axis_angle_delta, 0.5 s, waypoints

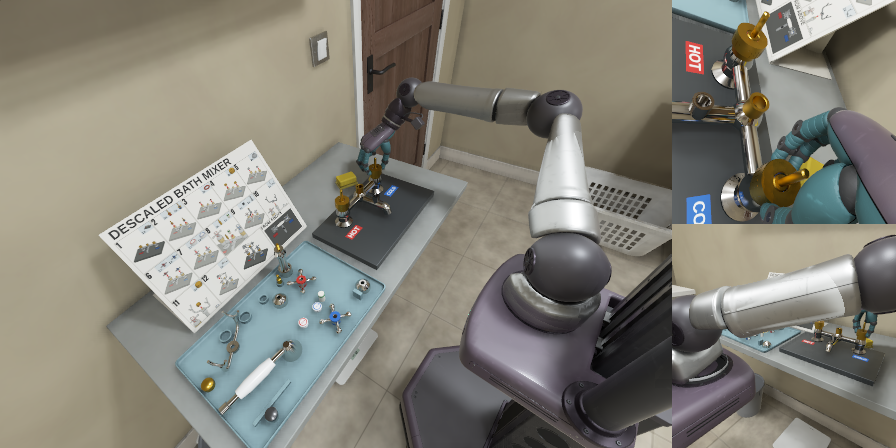R 593 -201 926, -1 -1 -100, 52 85 -1, 34, tips 15 23 124, 24 72 125, 6 71 125, -10 40 61, -21 39 56. Base. Camera 121 470 1504, 50 -50 -71, -76 -65 -9

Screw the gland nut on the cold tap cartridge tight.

position: -0.1 0.2 -0.1; rotation: 0.00 0.00 -1.00 64.4; gripper: 1.9; thumb: 0.4 2.8 -0.9; index: -0.2 -1.3 -0.3; middle: -0.1 -1.4 -0.5; ring: 0.0 0.1 -0.4; little: 0.0 0.1 -0.3
base: 0.0 0.0 0.0
